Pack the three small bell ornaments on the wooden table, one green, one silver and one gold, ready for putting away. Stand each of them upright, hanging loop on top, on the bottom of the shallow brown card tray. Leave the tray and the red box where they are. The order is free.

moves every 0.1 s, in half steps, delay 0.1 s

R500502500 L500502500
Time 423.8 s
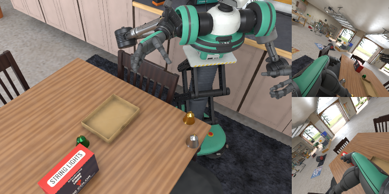C547 R507621405513533407402515491096t515488623i521606624m504606625r487607622l472604602e478656497 L630657422406533504509513599096t515512623i521394624m504394625r487393622l472396602e692706504

R499498501 L500498500
R500486503e501484496 L500486503e510476499
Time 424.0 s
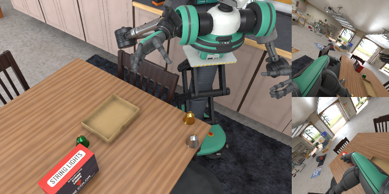C547 R507621405513533407402515491096t515488623i521606624m504606625r487607622l472604602e478655497 L630657422406533504509513599096t515512623i521394624m504394625r487393622l472396602e692706504

R500468503e503472494 L500468503e514454503
R500452503e503454494 L500452503e515436504
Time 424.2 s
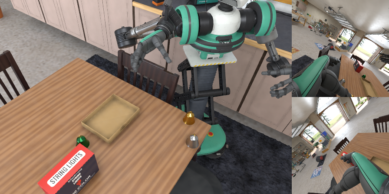C547 R507618405513533407402515491096t515488623i521606624m504606625r487607622l472604602e478653496 L630654422406533504509513599096t515512623i521394624m504394625r487393622l472396602e693702504

R500446503e501444499 L501446501e514434500
R500448503e501446496 L501450501e510438499
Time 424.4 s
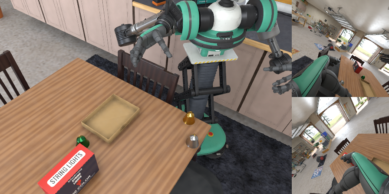C547 R507612405513533406402515491096t515488623i521606624m504606625r487607622l472604602e478649495 L630648423406533504509513599096t515512623i521394624m504394625r487393622l472396602e694696505

R500452500e503452494 L500452500e507442499
R500460497e506464492 L499458499e504446501
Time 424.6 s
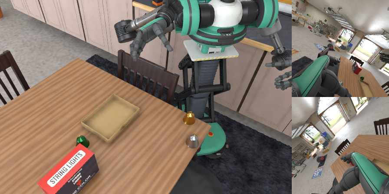C547 R507606406513533407401515491096t515488623i521606624m504606625r487607622l472604602e479644495 L630643423406533504509513599096t515512623i521394624m504394625r487393622l472396602e695690505

R500464497e507472487 L500460497e506446503
R500460500e512476480 L501460499e507446502
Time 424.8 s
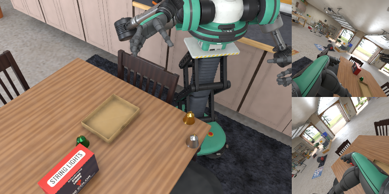C547 R507602405513533407402515491096t515488623i521606624m504606625r487607622l472604602e479641493 L630638422406533504509513599096t515512623i521394624m504394625r487393622l472396602e695685505

R500462500e514482478 L500462500e506448503
R500460500e520488469 L500460500e504448501
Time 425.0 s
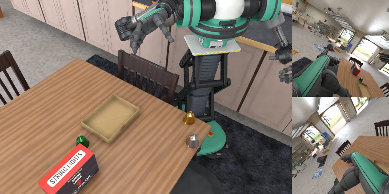C547 R507598405513533407402515491096t515488623i521606624m504606625r487607622l472604602e481640491 L630634422406533504509513599096t515512623i521394624m504394625r487393622l472396602e696680506

R501464499e529498464 L501464499e506448503
R501472499e534506464 L501472499e507452507
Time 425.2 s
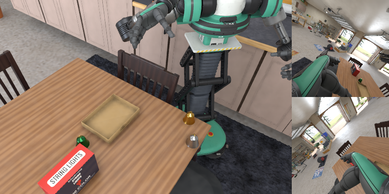C547 R507593405513533407402515491096t515488623i521606624m504606625r487607622l472604602e484639488 L630630422406533504509513599096t515512623i521394624m504394625r487393622l472396602e696675506

R501488499e536520465 Le506468506
Re526518475 L500500500
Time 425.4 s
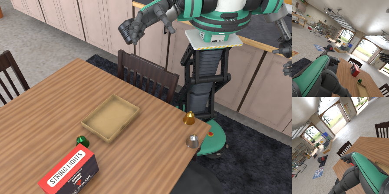C547 R507591405513533407402515491096t515488623i521606624m504606625r487607622l472604602e487641484 L630628422406533504509514599096t515512623i521394624m504394625r487393622l472396602e697671508

hold
hold
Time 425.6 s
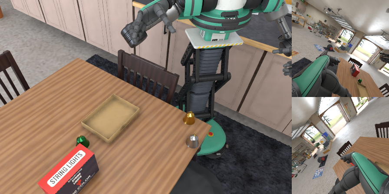C547 R508592405513533407402515491096t515488623i521606624m504606625r487607622l472604602e489643483 L630629422406533504509513599096t515512623i521394624m504394625r487393622l472396602e697671508

hold
hold
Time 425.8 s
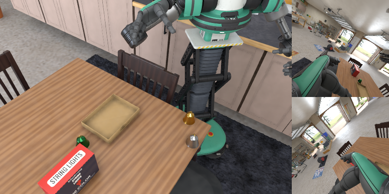C547 R507592405513533407402515492096t515488623i521606624m504606625r487607622l472604602e489643483 L630628422406533504509513599096t515512623i521394624m504394625r487393622l472396602e697671508

R504512485501498501500t500504501i500496501m500496500r500496500l500497502
R509524469503498503500t500510501i500490501m500490500r500490500l500493504
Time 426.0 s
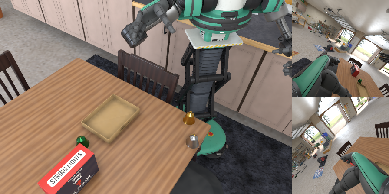C547 R508592404513533407402515491096t515489623i521604625m504605625r487606622l472604603e489643483 L630628422406533504509513599096t515512623i521394624m504394625r487393622l472396602e697671508

R518546458506496503500t500511501i500488501m500488500r500488500l500491504
R526566458507494504500t500513500i500488500m500488500r500488500l501491504
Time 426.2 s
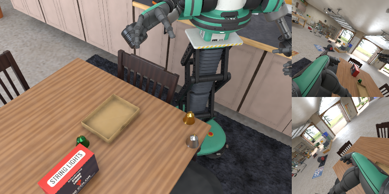C547 R509596400514535407401514490084t515497624i521595626m504597625r488597622l472598606e490644483 L630628422406533504509513599096t515512623i521394624m504394625r487393622l472396602e697671508

R536586465511492506500t500504500i500499500m500499500r500494500l500495502e506524509
R541596479513492507500t500515500i500493500m500496500r500495500l500496502e503526514
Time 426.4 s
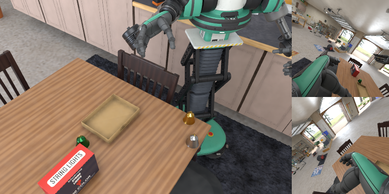C547 R513604396516539409401512488074t515503624i521591626m504592625r488591622l472593608e491647483 L630628422406533504509513599096t515512623i521394624m504394625r487393622l472396602e697671508

R544602494514490506500t500502500i500497500m500496500e503528520
R545604501515490507500t500512500i500494500m500496500e503530523
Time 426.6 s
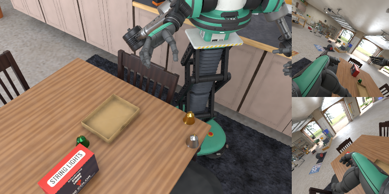C547 R517615395517544412402511486065t515509625i521588626m504591625r488589622l472592608e491650486 L630628422406533504509513599096t515512623i521394624m504394625r487393622l472396602e697671508

R545600509517488509500t500496500i500501500m500498500e500524525
R545602515517488509500e498520527
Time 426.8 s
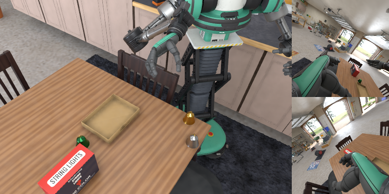C547 R522625395519549415402508482061t515512625i521587626m504589625r488589622l472591609e491653489 L630628422406533504509513599096t515512623i521394624m504394625r487393622l472396602e697671508

R544602522517488509500e497520528
R544600525518488510500e497516525
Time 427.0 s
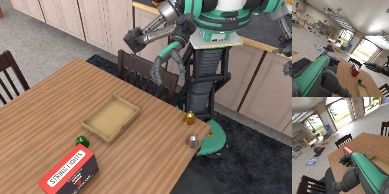C547 R527635397521554419402507479067t515506625i521588626m504589625r488589622l472591609e490656492 L630628422406533504509513599096t515512623i521394624m504394625r487393622l472396602e697671508

R543598530521488510500e497514523
R543596533520486509500e498512524
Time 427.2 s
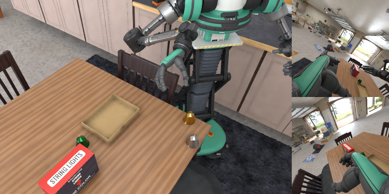C547 R531645400522560423403504475068t515506625i521588626m504589625r488589622l472591609e490657495 L630628422406533504509513599096t515512623i521394624m504394625r487393622l472396602e697671508

R542596537520486509500e498512524
R542596540518486510500e500510523
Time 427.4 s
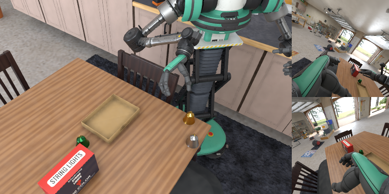C547 R535655404524566429404503471068t515506625i521588626m504589625r488589622l472591609e490659498 L630628422406533504509513599096t515512623i521394624m504394625r487393622l472396602e697671508

R542594546518488510500e500510520
R542592549520488509500e501510518
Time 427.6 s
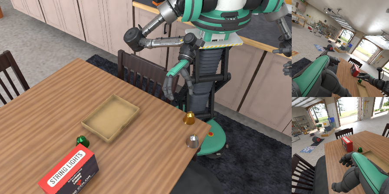C547 R540664409524571434406501467068t515506625i521588626m504589625r488589622l472591609e490660500 L630628422406533504509513599096t515512623i521394624m504394625r487393622l472396602e697671508

R540592550520488509500e503512517
R540590553517488509500e505512517
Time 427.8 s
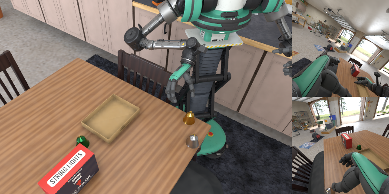C547 R544674414525576440407501463068t515506625i521588626m504589625r488589622l472591609e490661502 L630628422406533504509513599096t515512623i521394624m504394625r487393622l472396602e697671508

R539590557515490507500e505516520
R539588560514490506500e507516518
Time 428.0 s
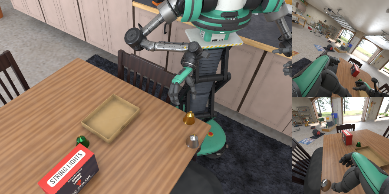C547 R548683420524580445408500460068t515506625i521588626m504589625r488589622l472591609e491662504 L630628422406533504509513599096t515512623i521394624m504394625r487393622l472396602e697671508

R536582560513492507500e508518520
R530574557511494506500e508516520
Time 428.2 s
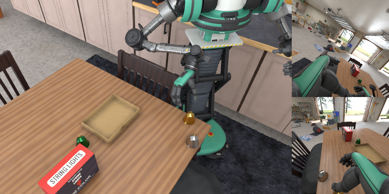C547 R551691426524583449410500457068t515506625i521588626m504589625r488589622l472591609e491664506 L630628422406533504509513599096t515512623i521394624m504394625r487393622l472396602e697671508

R523562547508496503500
R518552536506496503500
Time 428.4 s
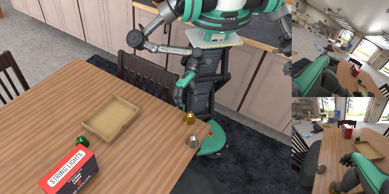C547 R554698431524584452410500456068t515506625i521588626m504589625r488589622l472591609e492666508 L630628422406533504509513599096t515512623i521394624m504394625r487393622l472396602e697671508

R511532520
R504518510
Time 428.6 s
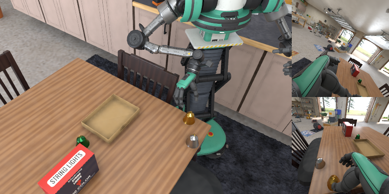C547 R555701433523585453411499455068t515506625i521588626m504589625r488589622l472591609e493667510 L630628422406533504509513599096t515512623i521394624m504394625r487393622l472396602e697671508

R501508501501500499500
R500504500
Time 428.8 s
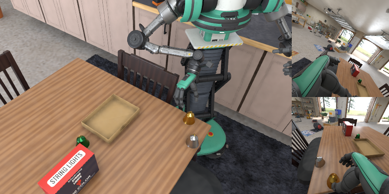C547 R555702434523585453411500455068t515506625i521588626m504589625r488589622l472591609e493667510 L630628422406533504509513599096t515512623i521394624m504394625r487393622l472396602e697671508

hold
hold
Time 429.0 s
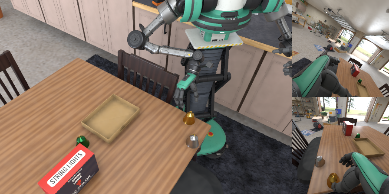C547 R555702434524585454411500455068t515506625i521588626m504589625r488589622l472591609e493667510 L630628422406533504509513599096t515512623i521394624m504394625r487393622l472396602e697671508

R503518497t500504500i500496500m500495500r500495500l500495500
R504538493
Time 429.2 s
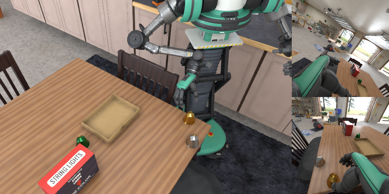C547 R555703434524585454411500455066t515506625i521588626m504588625r488588622l472589609e493667510 L630628422406533504509513599096t515512623i521394624m504394625r487393622l472396602e697671508

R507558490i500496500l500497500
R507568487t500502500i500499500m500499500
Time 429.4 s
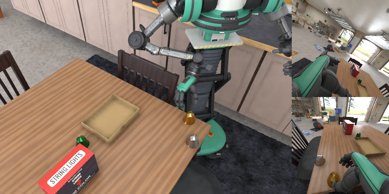C547 R556708432524585454411500455060t515509625i521585626m504584625r488584622l472586609e495669511 L630628422406533504509513599096t515512623i521394624m504394625r487393622l472396602e697671508

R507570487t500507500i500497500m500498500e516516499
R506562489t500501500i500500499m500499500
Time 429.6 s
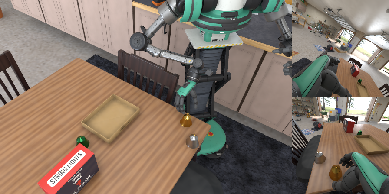C547 R557716431524585454411500455058t515511625i521584626m504584625r488584622l472586609e497671511 L630628422406533504509513599096t515512623i521394624m504394625r487393622l472396602e697671508

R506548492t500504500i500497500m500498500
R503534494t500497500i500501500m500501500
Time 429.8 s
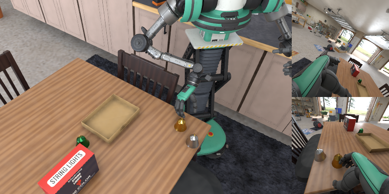C547 R557721430524585454411500455055t515513625i521583625m504583625r488584622l472586609e498673511 L630628422406533504509513599096t515512623i521394624m504394625r487393622l472396602e697671508

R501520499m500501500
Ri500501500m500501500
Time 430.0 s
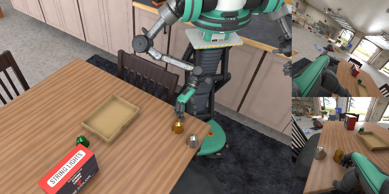C547 R558723430524585453411500455057t515511625i521583625m504583625r488584622l472586609e499673511 L630628422406533504509513599096t515512623i521394624m504394625r487393622l472396602e697671508

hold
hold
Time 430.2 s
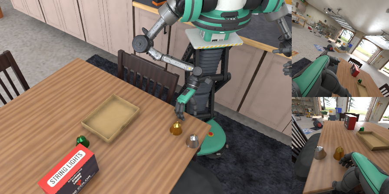C547 R558723430524585454411500455058t515510625i521583625m504584625r488584622l472586609e499673511 L630628422406533504509513599096t515512623i521394624m504394625r487393622l472396602e697671508

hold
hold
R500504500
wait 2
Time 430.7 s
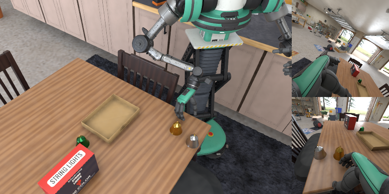C547 R558723430524585454411500455058t515510625i521583625m504584625r488584622l472586609e499673511 L630628422406533504509513599096t515512623i521394624m504394625r487393622l472396602e697671508

hold
R490490496t500495500i500505500m500505500r500505500l500504500
R479476490500504500500
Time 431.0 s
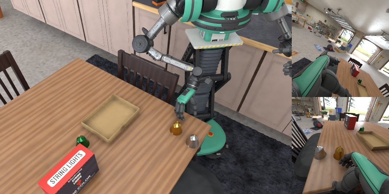C547 R557722430524585454411500455060t515509625i521584625m504585625r488585622l472587609e499673511 L630628422406533504509513599096t515512623i521394624m504394625r487393622l472396602e697671508

R466460485500508500500
R461450482499512499500l500501500
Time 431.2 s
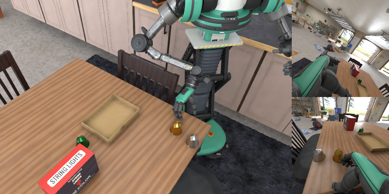C547 R554718428523585453410500457067t515506625i521588625m504588625r488589622l472590609e497671511 L630628422406533504509513599096t515512623i521394624m504394625r487393622l472396602e697671508

R451440478497514500500e473470487
R448434475497516500500e473468484
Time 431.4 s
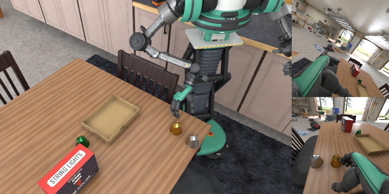C547 R549712426521585451408500461068t515506625i521588625m504588625r488589622l472590609e495669510 L630628422406533504509513599096t515512623i521394624m504394625r487393622l472396602e697671508

R447436474500516500500e476470484
R451448475500514500500l500501500e482474487
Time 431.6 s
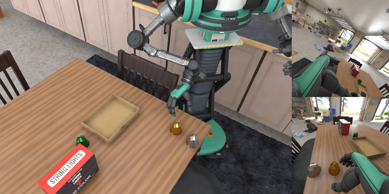C547 R544705424518585450406500466068t515506625i521588625m504588625r488589622l472590609e492665509 L630628422406533504509513599096t515512623i521394624m504394625r487393622l472396602e697671508

R459470475500510500500
R471490478500508500500
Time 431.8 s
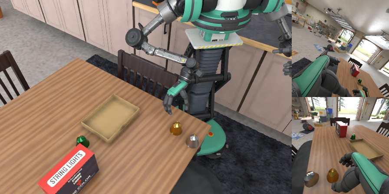C547 R539702421516585449405500470068t515506625i521588625m504588625r488589622l472590609e490663508 L630628422406533504509513599096t515512623i521394624m504394625r487393622l472396602e697671508

R483506486
R496510493
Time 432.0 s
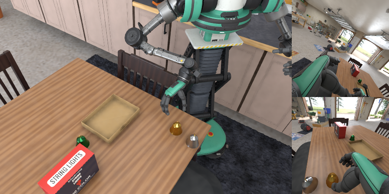C547 R537702419515585449404501472068t515505625i521588625m504588625r488589622l472591609e491663507 L630628422406533504509513599096t515512623i521394624m504394625r487393622l472396602e697671508

R501508499
hold
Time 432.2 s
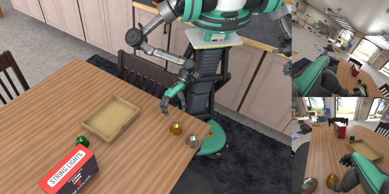C547 R537702419515585449404500472068t515505625i521588625m504588625r488589622l472591609e491664507 L630628422406533504509513599096t515512623i521394624m504394625r487393622l472396602e697671508

R500504500
hold
hold
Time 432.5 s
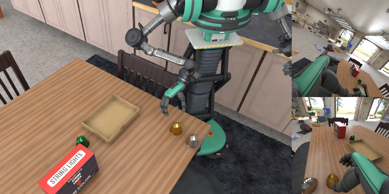C547 R537702419515585449404500472068t515505625i521588625m504588625r488589622l472591609e491664507 L630628422406533504509513599096t515512623i521394624m504394625r487393622l472396602e697671508

hold
R503518497t500504500i500495500m500495500r500495500l501495500
R506538492
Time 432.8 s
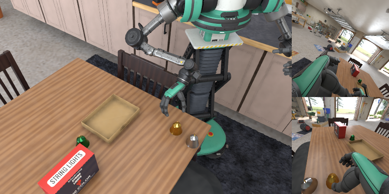C547 R537703419515585449404500472066t515506625i521587625m504587625r488588622l472589609e491664507 L630628422406533504509513599096t515512623i521394624m504394625r487393622l472396602e697671508

R507558485l500497500
R507566482m500499500
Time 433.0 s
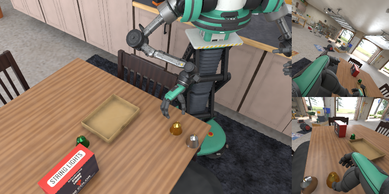C547 R538709417515585449404500472060t515509625i521584625m504584625r488584622l473586609e493667507 L630628422406533504509513599096t515512623i521394624m504394625r487393622l472396602e697671508

R507568482t500506500i500497500m500498500e520520495
R506562486t500500499i500499500m500499500
